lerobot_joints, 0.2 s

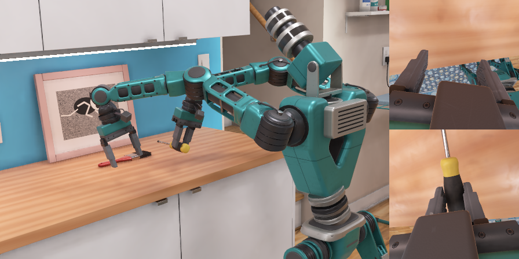R joints 112 -10 -112 60 119 -62 76, 521 146 86, 20 26 -95, -19 -94 -29, 31. L joints 112 -3 116 59 58 100 120, 499 390 95, -20 -21 -96, -18 -95 25, 80. Torso joints 162. Camera -796 1299 523, 72 -66 -22, -69 -73 -3
{"right_j1.pos": 112.3, "right_j2.pos": -9.6, "right_j3.pos": -112.2, "right_j4.pos": 59.5, "right_j5.pos": 118.6, "right_j6.pos": -62.0, "right_j7.pos": 75.9, "right_grip.pos": 33, "left_j1.pos": 112.4, "left_j2.pos": -3.3, "left_j3.pos": 115.6, "left_j4.pos": 59.2, "left_j5.pos": 57.7, "left_j6.pos": 99.6, "left_j7.pos": 119.7, "left_grip.pos": 85, "t1.pos": 161.5}

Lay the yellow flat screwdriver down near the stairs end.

{"right_j1.pos": 113.8, "right_j2.pos": -6.9, "right_j3.pos": -113.5, "right_j4.pos": 64.1, "right_j5.pos": 117.4, "right_j6.pos": -60.3, "right_j7.pos": 81.4, "right_grip.pos": 0, "left_j1.pos": 112.4, "left_j2.pos": -3.5, "left_j3.pos": 115.6, "left_j4.pos": 59.3, "left_j5.pos": 57.7, "left_j6.pos": 99.6, "left_j7.pos": 119.7, "left_grip.pos": 85, "t1.pos": 161.7}
